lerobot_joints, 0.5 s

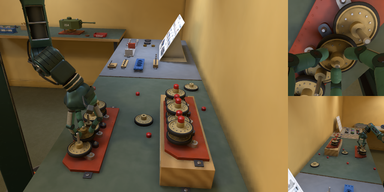R joints 94 8 105 35 -92 124, 120 -369 63, 0 0 -100, -87 50 0, 30, tips 0 -22 152, 21 12 152, -21 12 152. Torso joints 725. Base. Camera -33 -985 500, 47 76 -46, 86 -52 2
{"j1.pos": 93.6, "j2.pos": 7.6, "j3.pos": 105.0, "j4.pos": 35.3, "j5.pos": -92.0, "j6.pos": 124.1, "grip.pos": 20, "thumb_x.pos": 0.0, "thumb_y.pos": -22.2, "thumb_z.pos": 152.3, "index_x.pos": 20.6, "index_y.pos": 11.9, "index_z.pos": 152.3, "middle_x.pos": -20.9, "middle_y.pos": 12.1, "middle_z.pos": 152.4, "t1.pos": 725.1, "forward.pos": 0.0, "left.pos": 0.0, "turn_left.pos": 0.0}

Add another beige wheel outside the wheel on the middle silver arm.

{"j1.pos": 86.7, "j2.pos": 16.3, "j3.pos": 96.6, "j4.pos": 38.6, "j5.pos": -98.2, "j6.pos": 117.0, "grip.pos": 20, "thumb_x.pos": 0.0, "thumb_y.pos": -22.3, "thumb_z.pos": 152.3, "index_x.pos": 20.5, "index_y.pos": 12.4, "index_z.pos": 152.4, "middle_x.pos": -20.6, "middle_y.pos": 11.5, "middle_z.pos": 152.5, "t1.pos": 725.1, "forward.pos": 0.0, "left.pos": 0.0, "turn_left.pos": 0.0}
